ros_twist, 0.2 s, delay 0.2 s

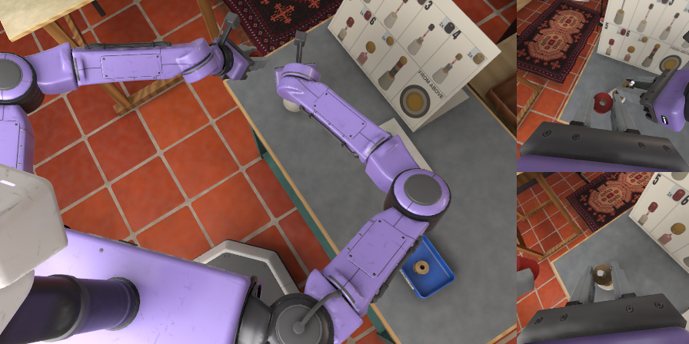R 653 -100 163, 59 20 -79, 32 -95 0, 31. L 636 -10 227, 58 -39 -72, -56 -83 0, 31. Base. Camera 131 -242 1070, 25 17 -95, 25 -96 -11

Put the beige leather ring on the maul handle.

right_twist: {linear: {x: 0.000, y: 0.000, z: 0.000}, angular: {x: 0.00, y: 0.00, z: 0.00}}
right_gripper: {position: 0.054}
left_twist: {linear: {x: 0.000, y: 0.000, z: 0.000}, angular: {x: 0.00, y: 0.00, z: 0.00}}
left_gripper: {position: 0.021}
cmd_vel: {linear: {x: 0.000, y: 0.000}, angular: {z: 0.00}}
